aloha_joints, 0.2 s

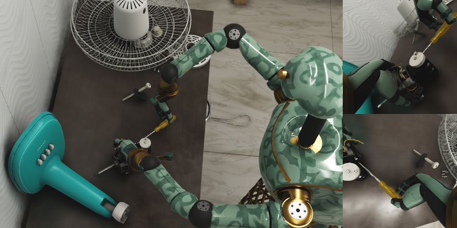R joints 114 39 50 87 113 65 -96, 422 -172 54, -37 50 -78, 55 -56 -62, 12, tips 13 26 104, 18 50 105, 4 50 105. L joints 91 10 73 62 92 29 -172, 531 -37 49, 13 -11 -99, -68 72 -17, 71, tips 4 1 103, 19 -84 106, 4 -81 105. Torso joints 569. Camera 373 714 1615, 2 -50 -86, -100 -9 3
[1.597, 0.178, 1.267, 1.081, 1.600, 0.507, -2.996, 0.88, 0.004, 0.001, 0.103, 0.019, -0.084, 0.106, 0.004, -0.081, 0.105, 1.995, 0.680, 0.876, 1.512, 1.978, 1.128, -1.669, 0.14, 0.013, 0.026, 0.104, 0.018, 0.050, 0.105, 0.004, 0.050, 0.105, 0.569]

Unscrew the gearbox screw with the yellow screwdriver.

[1.585, 0.177, 1.267, 1.078, 1.598, 0.495, -3.000, 0.69, 0.015, -0.047, 0.094, 0.017, -0.054, 0.107, 0.003, -0.064, 0.104, 1.854, 0.675, 0.968, 1.258, 2.187, 1.257, -1.918, 0.00, 0.015, 0.038, 0.100, 0.017, 0.042, 0.103, 0.004, 0.048, 0.103, 0.569]
